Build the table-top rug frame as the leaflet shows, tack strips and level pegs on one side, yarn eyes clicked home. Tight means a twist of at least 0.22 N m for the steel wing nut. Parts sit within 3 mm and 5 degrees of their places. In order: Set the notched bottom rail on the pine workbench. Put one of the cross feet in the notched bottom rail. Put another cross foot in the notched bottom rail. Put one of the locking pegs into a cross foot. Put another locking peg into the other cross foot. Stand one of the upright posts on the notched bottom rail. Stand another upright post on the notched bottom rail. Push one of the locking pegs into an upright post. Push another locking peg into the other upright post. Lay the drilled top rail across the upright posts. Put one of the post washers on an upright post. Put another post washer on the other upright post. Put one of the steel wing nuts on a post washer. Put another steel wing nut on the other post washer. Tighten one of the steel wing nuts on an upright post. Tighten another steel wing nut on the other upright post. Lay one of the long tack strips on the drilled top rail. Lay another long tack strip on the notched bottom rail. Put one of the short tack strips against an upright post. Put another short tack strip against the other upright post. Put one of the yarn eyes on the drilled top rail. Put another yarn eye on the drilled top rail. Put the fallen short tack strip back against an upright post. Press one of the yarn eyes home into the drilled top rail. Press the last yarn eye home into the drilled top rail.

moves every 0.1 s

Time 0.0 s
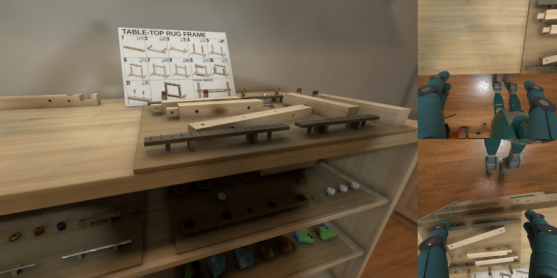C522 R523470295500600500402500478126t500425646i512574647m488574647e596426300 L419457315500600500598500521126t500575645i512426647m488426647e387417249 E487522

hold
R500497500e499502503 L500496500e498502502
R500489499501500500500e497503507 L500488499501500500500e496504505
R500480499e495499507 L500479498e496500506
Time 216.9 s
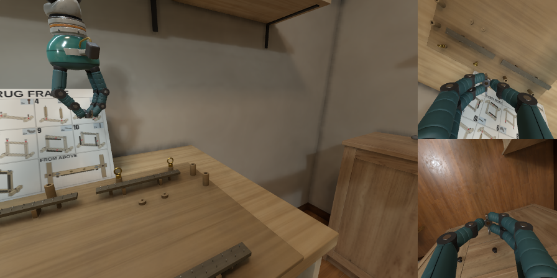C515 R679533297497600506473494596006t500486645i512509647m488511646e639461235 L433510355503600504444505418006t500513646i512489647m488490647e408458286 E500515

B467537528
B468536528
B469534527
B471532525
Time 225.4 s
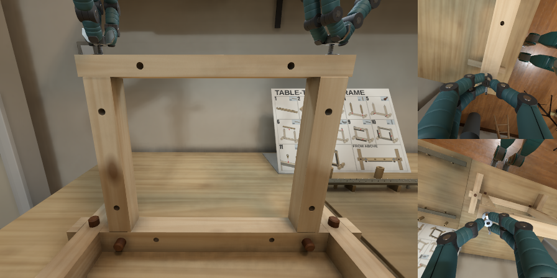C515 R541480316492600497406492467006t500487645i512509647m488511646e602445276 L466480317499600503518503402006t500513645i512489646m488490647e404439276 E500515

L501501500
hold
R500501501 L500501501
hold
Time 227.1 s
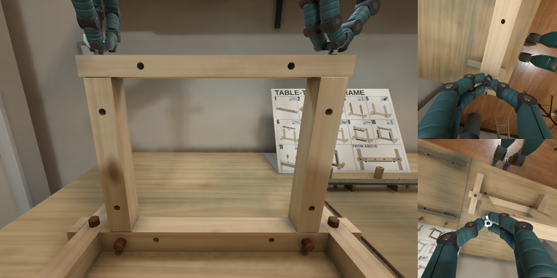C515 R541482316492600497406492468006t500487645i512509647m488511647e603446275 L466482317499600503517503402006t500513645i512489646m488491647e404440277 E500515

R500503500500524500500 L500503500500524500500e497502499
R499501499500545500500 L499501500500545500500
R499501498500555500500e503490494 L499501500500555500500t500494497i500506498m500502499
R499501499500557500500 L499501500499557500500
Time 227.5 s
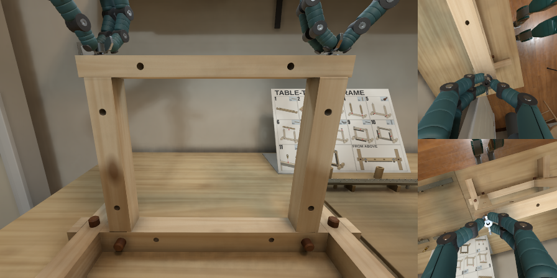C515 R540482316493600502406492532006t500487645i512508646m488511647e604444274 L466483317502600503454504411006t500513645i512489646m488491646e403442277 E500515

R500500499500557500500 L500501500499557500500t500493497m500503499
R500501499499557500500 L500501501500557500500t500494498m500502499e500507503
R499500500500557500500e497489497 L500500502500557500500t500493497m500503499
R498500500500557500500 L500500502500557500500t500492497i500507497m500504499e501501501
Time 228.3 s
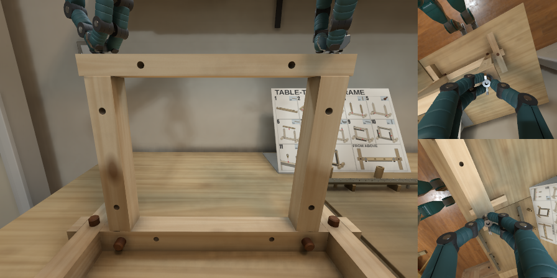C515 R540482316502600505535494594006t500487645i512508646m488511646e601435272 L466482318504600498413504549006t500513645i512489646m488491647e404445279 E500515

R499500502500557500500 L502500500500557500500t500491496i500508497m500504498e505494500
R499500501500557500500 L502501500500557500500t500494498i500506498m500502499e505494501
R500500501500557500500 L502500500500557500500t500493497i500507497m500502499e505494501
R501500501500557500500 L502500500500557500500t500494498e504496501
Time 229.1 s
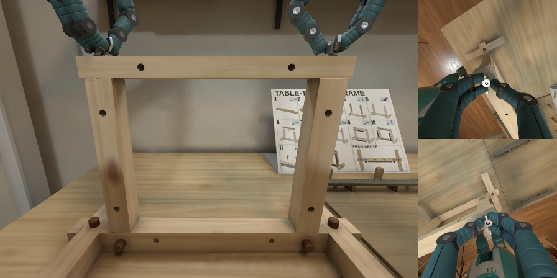C515 R540483317505600497593494463006t500487645i512508646m488511646e596429272 L467483317499600497551503586006t500513645i512489646m488491646e407444279 E500515

R500501500499516500500e485468487 L501501500500516500500t500494497
R500500499500514500500e480459481 L500500500500514500500t500494498
R501500500500514500500e476461480 L500500499500515500500e501499500
R502500500500515500500e474467482 L500500500500515500500
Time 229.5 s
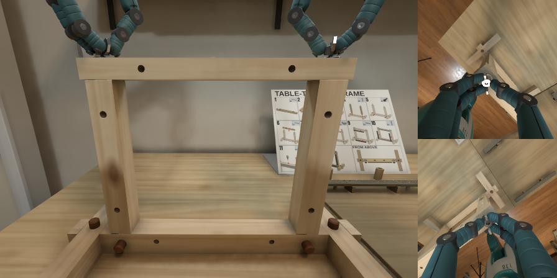C515 R540483317504600495580494440006t500487645i512508646m488511646e588414265 L467484317498600498572503569006t500513645i512489646m488491646e407444280 E500515

R502500500500515500500e472473485 L500501500500514500500t500493497
R502499500500512499500e478480487 L500500500500512500500t500492497i500508497m500503499
R501499501500507499500 Li500509497
R501499501500502500500 Lt500494498i500507498m500502500
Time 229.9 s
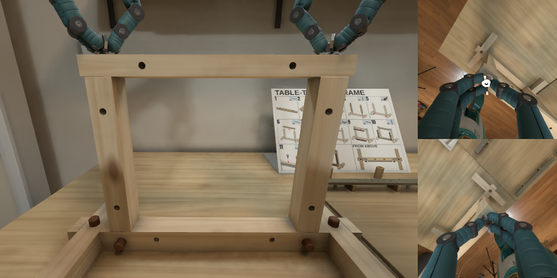C515 R540483317504600494570493429006t500486645i512508646m488511646e579406260 L467483317497600498581503559006t500512645i512488646m488491646e407445280 E500515

R501500500 L500500500500500500500
Rt500506498m500492497 Li500508497m500502499
Rt500504499i500499499m500495498 Lt500496498i500505498m500501499
R500498500t500501500i500499500m500499500 L500499500t500499500i500501500
Rt500499500i500501500m500501500 Lt500501500i500499500m500499500
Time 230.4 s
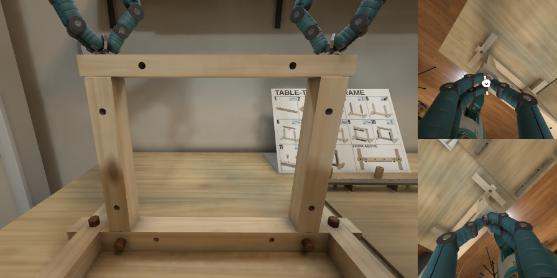C515 R540483317503600494570494429006t500486646i512508646m488511646e579406260 L467483317497600498581503559006t500513645i512488647m488491646e407445280 E500515

R500498500t500498500i500503500m500503500 L501498500t500502500i500497500m500497500
R500496500t500496500i500504500m500504500 L500496500t500504499i500496499m500496500
R500491500t500494500i500509500m500506500 L500491500t500506500i500494500m500491500
R499489499501492501500t500492500i500513500m500510500e508502499 L500488500501491500500t500509500i500490500m500488500
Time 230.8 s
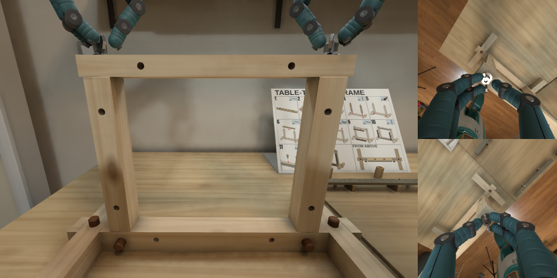C515 R540481317503600494570494429013t500483646i512511646m488515647e579405260 L467481317497600498581503559013t500516645i512485647m488488646e408444280 E500515

R498492499503470504500m500508500e524511502 L499489501502470499500i500492500
R499496499503452505500 L498493501503452498500i500496500
R500498500502445503500 L499497501502445499500t500502500e495485491
R500501499501444501500 L499500501501444499500e498481491
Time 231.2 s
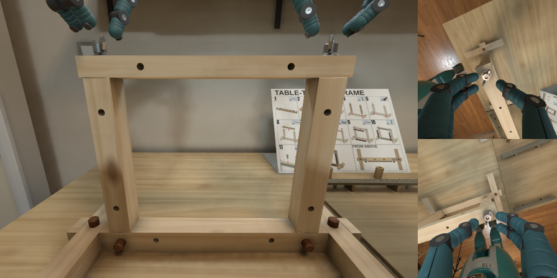C515 R539478316500600499596500472030t500476646i512522646m488523647e588410261 L467477317500600500542500591030t500524645i512477647m488477646e406439278 E500515

R499501499500444500500 L498499500500444500500
R500500499500443500500 L499500499500444500500
R501500499500443500500e508510505 L499501500500445500500e499492495
R501500499500443500500 L499500500500445500500
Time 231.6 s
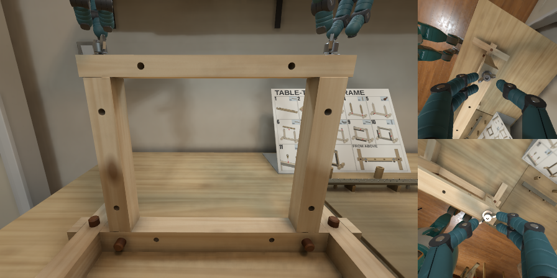C516 R540478316499600500578501562030t500476646i512523646m488523647e593416263 L466478317500600500452500587031t500524645i512477647m488477646e406435275 E500515

R500500499500443500500 L499499499500444500500
R501502500499444499500e505510506 L499501499500444500500e500492496
R501500501500444500500 L500500499500444500500
R501499500500444500500 L500500499500444500500e500490494
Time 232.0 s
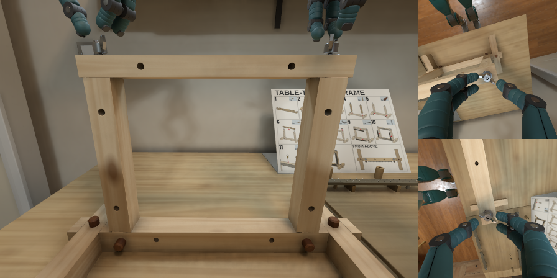C515 R540478316499600500505500600030t500476646i512523646m488523647e596420265 L466477317500600500403500522031t500524645i512477647m488477646e406431273 E500515

R501500500500443500500 L500500499500444500500
R501500500500443500500e504508504 L500499499500445500500
R501501501500444500500 L500500500500445500500e502489494
R500500501500443499500 L500500499500444500500
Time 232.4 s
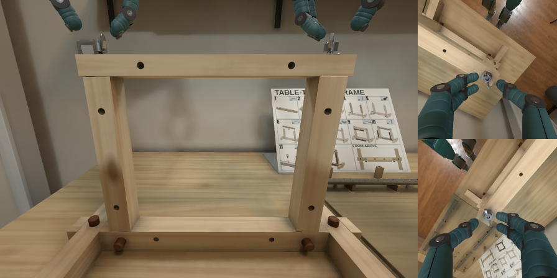C515 R540478316499600500428499569030t500476646i512523646m488523647e598424267 L466477317501600499418500443031t500524645i512477647m488477646e406427271 E500515

R500499501500443500500 L501499499500444500500
R501501501499443500500e501505503 L501501500500444500500
R501500502500444500500 L501500501500444501500
R499499501500444500500 L500499500500445501500
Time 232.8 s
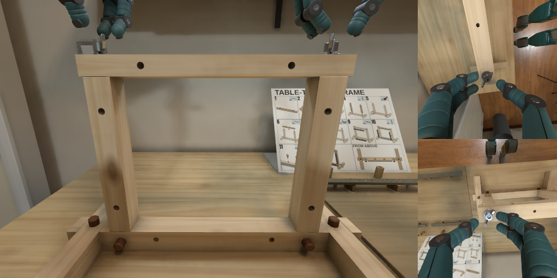C515 R541478316499600500400499502030t500476646i512523646m488523647e599427269 L466477317501600500478500403031t500524645i512477647m488477646e408423269 E500515

R499500501500443500500e501509505 L501499500500444500500
R499501501500443500500 L502500500500444500500
R499500501500444500500 L502500500500445500500
R499502500500443500500e500508505 L501501500500444500500e505490495
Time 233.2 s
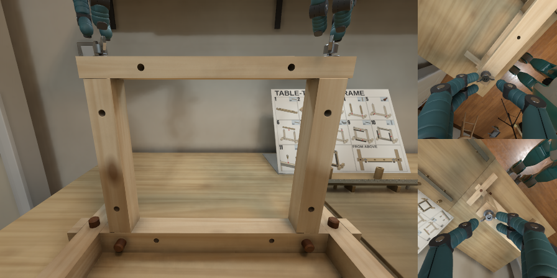C515 R540478317499600499432498426030t500476646i512523646m488523647e599432272 L467478317500600500557500418031t500524645i512477647m488477646e410420268 E500515

R499500500500443500500 L501500501501444500500
R499499500500443500500 L501500500501445500500
R499501500500443500500e500507504 L500500500500444500500e508489495
R499501500501444500500 L500501501500444500500
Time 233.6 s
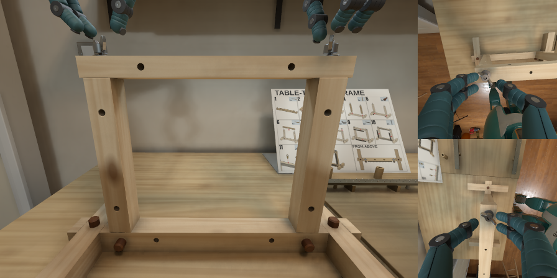C515 R540478317499600499522499402030t500476646i512523646m488523647e599435273 L467478317500600500600500498031t500524645i512477647m488477646e412415265 E500515

R499503499500444500500 L500503501500444500500e512485492
R499507499500452500500 L500507501500453500500e513486493
R500512500500474500500 L500510501500475500500e510491496
R500514500500492500500 L500513500
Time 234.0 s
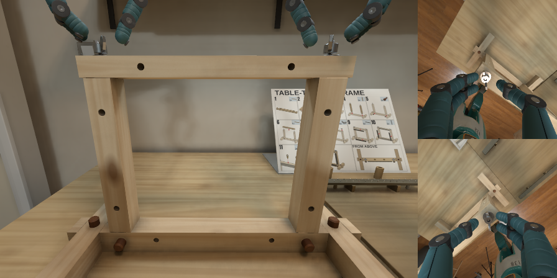C515 R539480317499600499575500434030t500476646i512523646m488523647e600439275 L467480317500600500582500557031t500524645i512477647m488477646e417410263 E500515

R500509500 L500509500500499500500
R500505500 L499506500
hold
hold
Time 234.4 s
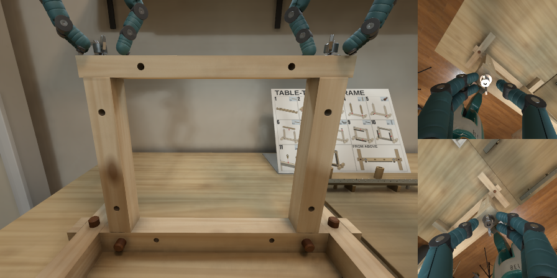C515 R540484317499600499577500436030t500476646i512523646m488523647e600440275 L467483317500600500581500559031t500524645i512477647m488477646e417411263 E500515

hold
R500498500t500506500i500496501m500495500 L499500501t500495500i500505500m500505500
R501497501500499500500 L498500501
Rt500506500i500495500m500495500 Lt500495500i500506500m500505500
R501499500t500506500i500494500m500494500 Lt500495500i500506500m500505500
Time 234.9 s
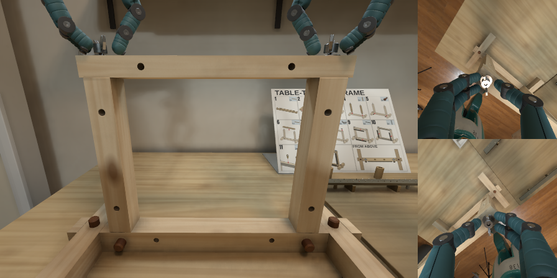C515 R540483317499600499577500436021t500481646i512519647m488519647e600440275 L466483318500600500581500559022t500520645i512481647m488481647e416411263 E500515

Rt500506500i500494500m500494500 Lt500495500i500506500m500505500
Rt500506500i500494500m500494500 Lt500495500i500506500m500505500
Rt500506500i500494500m500494500 Lt500495500i500506500m500505500
R500500500500504500500t500500499i500494500m500499500 L500500500501504500500t500495500i500506500m500505500
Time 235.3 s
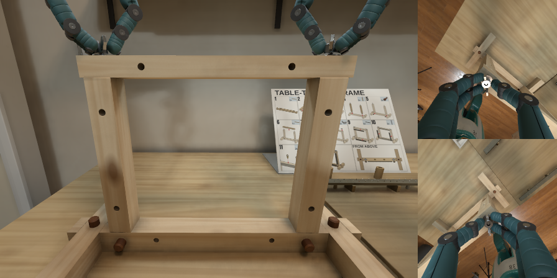C515 R540483317499600499577500436009t500487646i512513647m488514647e600440275 L466483318500600500581500559010t500514646i512487647m488487647e416411263 E500515

R500501500499524500500i500494499 L500500500501523500500t500500499i500500499m500505500
R500501500499545500500i500494499m500499499e500493497 L501500499500544500500t500501500i500500499m500505500e493508505
R500501500500554500500t500506498i500497498m500494498 L501500499499554500500m500506500
R501500500501556500500t500514495i500493496m500489496e501491495 L501500499500556500500t500499500i500503499m500503500
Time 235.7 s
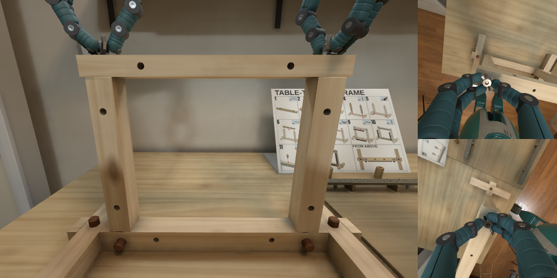C515 R540483317499600499532499405008t500486645i512507646m488515647e600438274 L466483317500600500600500508010t500515646i512484648m488492647e414414265 E500515

R501501499500557500500t500520491i500489494m500483493 L501500499500556500500t500491496i500510496m500505497
R500501499500557500500t500519491i500488494m500482492e500491495 L501501498500556500500t500484492i500516493m500510494e494509505
R500501499500557500500i500489495 L500501499500556500500t500479489i500521491m500514492
R500500499500557500500t500520490i500488494m500481492 L500500499500556500500t500482491m500512494
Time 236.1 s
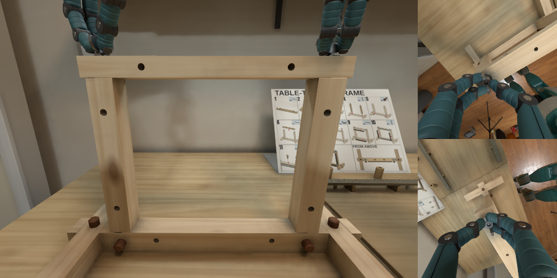C515 R541484316499600499450499414003t500489645i512505645m488513647e601434272 L466484317500600501573500431004t500511644i512486647m488495645e410419267 E500515

R500500499500557500500e499491496 L500500499499556500500e495510505
R500500500500557500500 L500499499499556500500
R500500499500557500500e498491496 L501499499500556500500
R500500499500557500500 L500499500500556500500
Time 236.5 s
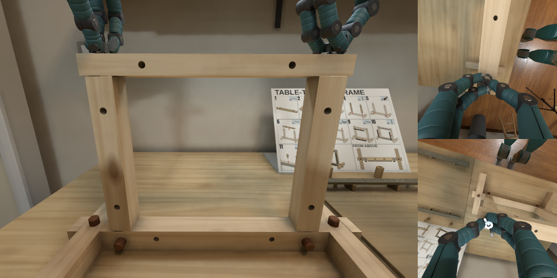C515 R541483316499600500402499481003t500489645i512505645m488513647e600430270 L466483316500600501498501400003t500511644i512487647m488495645e407423269 E500515

R500501499500556500500t500517491i500490495m500483493e498490495 L500499500499555500500e497509504
R500501499500557500500t500514494i500493497m500486495 L500500501499556500500
R500500499500557500500t500515493i500492497m500485494e497490495 L500500500499556500500t500488495i500514495m500507497
R500500500500557500500t500514494i500493497m500485494 L499500501500556500500
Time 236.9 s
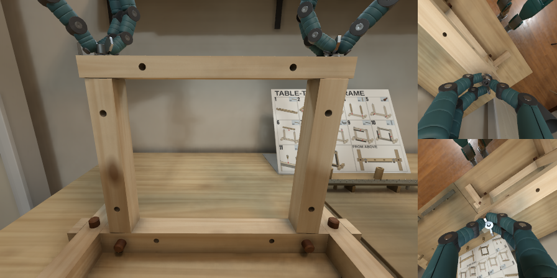C515 R540484315499600500421499561004t500489645i512506645m488513647e599427268 L466484317500600500425500434004t500512644i512487647m488495645e406428271 E500515

R500501500500557500500i500492497e495489495 L499500501500556500500e497507503
R500501500500557500500 L499500501499556500500
R500500499500557500500t500515493i500491496 L500500501499556500500
R500500500499557500500t500517492i500490495m500483493e494489495 L500500502500556500500e499508504
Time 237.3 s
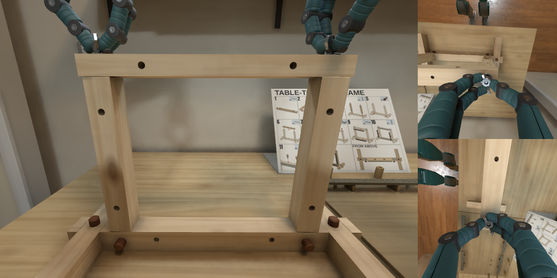C515 R540483315499600500494500600004t500489645i512506645m488513647e597422266 L466483317500600500401501512004t500512645i512487647m488495645e405432273 E500515

R500501501499557500500t500519491i500488495m500481492 L500500501500556501500i500514494m500507497
R500501500500557500500t500520490i500488494 L499500500500556501500t500487494i500515493
R501500500500557500500e493489495 L499500501500556500500t500485493i500517492m500509495e499507503
R501500501500557500500 L500500501500556500500t500484492i500519492m500511495
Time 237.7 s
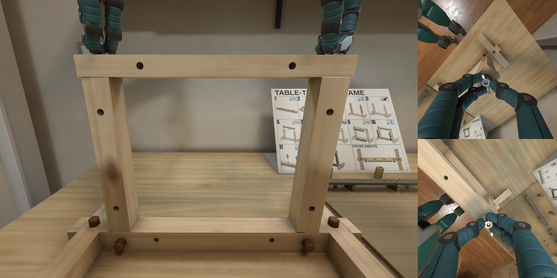C515 R539483316499600500571501570003t500489645i512505645m488513647e594417264 L466483317500600500443500582004t500511644i512487647m488495645e405435275 E500515

R501500501500557499500e490488495 L500500501500556500500t500483491i500519491m500512494
R501499501499557500500 L500500501500556501500
R502499501499556500500e491489494 L500499501500555501500e500507503
R502498502500555500500 L500499500500554500500
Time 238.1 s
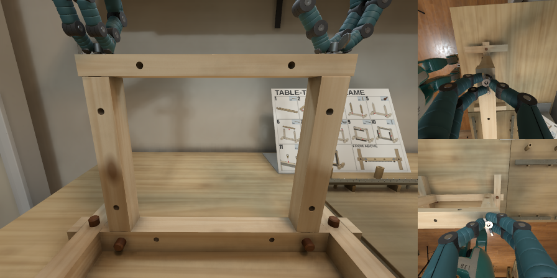C516 R539483316499600499600501493003t500489645i512505645m488513647e590412262 L466483318500600500523500597003t500511644i512487647m488495645e405439277 E500515

R501498501500544500500 L499499500500543500500e499503501
R501498501500533500500 L499499500500532500500
R501498500500527500500e492492496 L500499500500527500500
R500499500499525500500e480482490 L500499500500526500500
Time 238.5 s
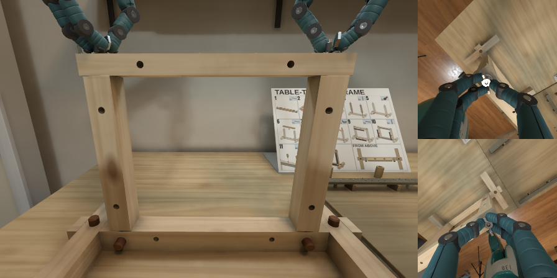C516 R540483317499600499581501441003t500489645i512505645m488513647e587409260 L466483318500600500570500571003t500511644i512487647m488495645e405440277 E500515

R500498500500518500500i500489495e478481489 L500500500500518500500i500518492m500510495
Rt500514493i500494497m500486494 Lt500488494i500514494m500506497
L500499500
R501499500500500500500i500493497
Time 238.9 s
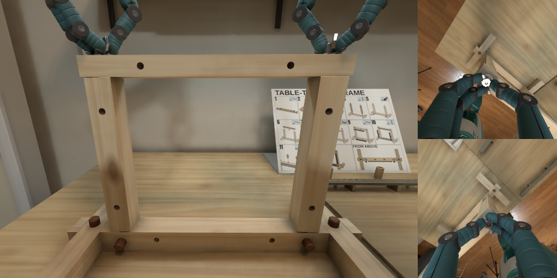C515 R540483317498600499570500429004t500489645i512506645m488513647e582405258 L466483318500600500580500559004t500512644i512487647m488495645e405441278 E500515

hold
hold
hold
R500498499 L500498499
L500498499500501500500
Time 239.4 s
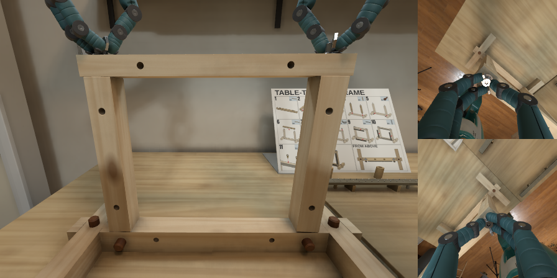C516 R540483317499600499570500429004t500489645i512506646m488513647e582405257 L466483318500600500580500560004t500512645i512487647m488495645e405441277 E500515

hold
hold
R499497500t500509496i500495498m500490496 L500498500t500492497i500509497m500504499
Rt500502499i500499499m500498499 L500497500t500498499i500502499m500501499
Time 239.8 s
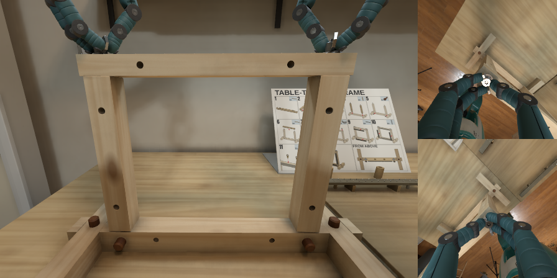C516 R540483317499600499570500429004t500488645i512506646m488513647e581405257 L466483318500600500581500559005t500512645i512487647m488495646e405441277 E500515

R500497500t500499500i500501500m500501500 L500497500t500501500i500499500m500499500
R500496499t500498500i500502500m500502500 L500497499t500502500i500498500m500498500
R500492499t500497500i500503500m500503500 L500492499t500503500i500497500m500497500
R500489500500496500500t500495500i500507500m500505500 L500489500500496500500t500505500i500495500m500493500
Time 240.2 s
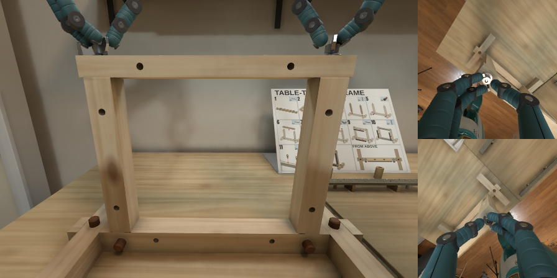C515 R540481317498600499570501429009t500486645i512508646m488516647e582404257 L466481318500600500581500559009t500514645i512484647m488493646e405440277 E500515

R499490500500477500500t500490500i500514500m500510499e518515509 L501489500500477500500t500509500i500491499m500485500
R499493500500456499500t500491500i500513501m500507499e526525516 L502492499500456500500i500493500m500486501
R501497501500447499500e520521512 L502495500500446500500t500506501i500496500
R499498499501444500500i500505501m500501500 L500497501500445500500e501489495
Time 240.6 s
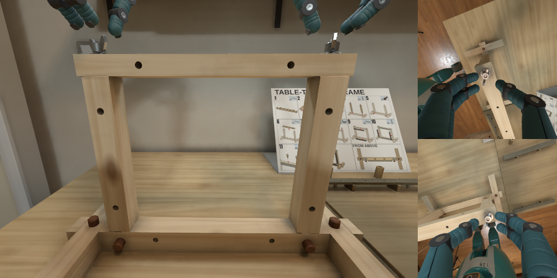C516 R539477317499600499599500486030t500476645i512522647m488524646e589411261 L467477318500600500528500596029t500524645i512477647m488478646e406436276 E500515

R499501497500444500500 L498500500500445500500
R499500498500443500500 L499499500500444500500m500499500
R500502499500443500500e507510506 L499501500500444500500e500492496
R500501499500444500500 L499500501500444500500
